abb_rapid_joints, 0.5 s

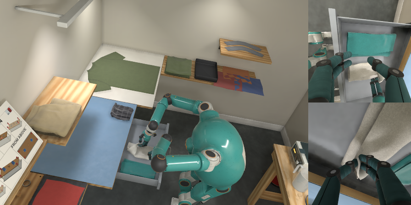R joints 88 50 -73 111 57 -82 -41, 505 -96 765, 30 0 -96, -52 84 -16, 0, tips 0 -9 146, 12 6 147, -12 5 148. L joints 120 58 -96 135 -103 73 105, 383 97 852, 21 0 -98, 98 -1 21, 36, tips 0 27 145, 12 -26 146, -12 -26 146. Torso joints 407. Base. Camera 423 1268 2351, 2 -77 -64, -98 -13 13
T_ROB_R: MoveAbsJ [87.6,49.8,-72.9,110.7,56.8,-81.7,-40.6], vmax, fine, tool0;
T_ROB_R: g_MoveTo 0.0;
T_ROB_R: Set_thumb [0.0,-9.4,146.5];
T_ROB_R: Set_index [11.5,5.5,147.1];
T_ROB_R: Set_middle [-11.5,5.2,148.0];
T_ROB_L: MoveAbsJ [119.7,57.9,-96.1,135.2,-102.6,72.6,104.8], vmax, fine, tool0;
T_ROB_L: g_MoveTo 36.5;
T_ROB_L: Set_thumb [0.0,27.3,145.4];
T_ROB_L: Set_index [11.5,-26.2,146.4];
T_ROB_L: Set_middle [-11.5,-26.4,146.5];
Set_torso [406.6];
Set_base [0.0,0.0,0.0];

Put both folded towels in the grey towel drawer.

T_ROB_R: MoveAbsJ [88.4,50.6,-74.8,112.0,49.2,-80.1,-43.1], vmax, fine, tool0;
T_ROB_R: Set_thumb [0.0,4.7,140.0];
T_ROB_R: Set_index [11.5,-3.3,142.9];
T_ROB_R: Set_middle [-11.5,-7.6,142.1];
T_ROB_L: Set_thumb [0.0,27.2,145.5];
T_ROB_L: Set_index [11.5,-26.1,146.4];
T_ROB_L: Set_middle [-11.5,-26.9,146.2];
